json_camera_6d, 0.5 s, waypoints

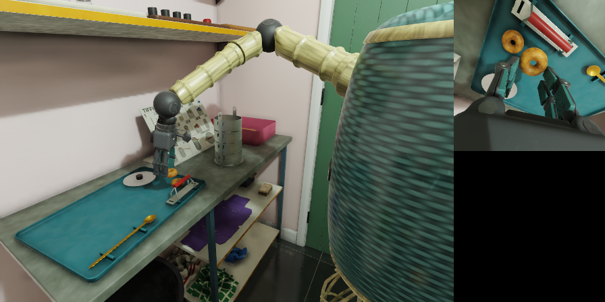R -225 60 856, -15 91 40, -15 38 -91, 48. Base. Camera 471, -3 -93 -37
{"arm": {"position": [-0.225, 0.060, 0.856], "rotation": [0.977, 0.196, -0.082, -0.153, 0.376, -0.914], "gripper": 0.048}, "base": [0.000, 0.000, 0.000]}

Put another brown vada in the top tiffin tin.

{"arm": {"position": [-0.082, -0.056, 0.911], "rotation": [0.734, 0.387, -0.558, -0.674, 0.325, -0.663], "gripper": 0.045}, "base": [0.000, 0.000, 0.000]}
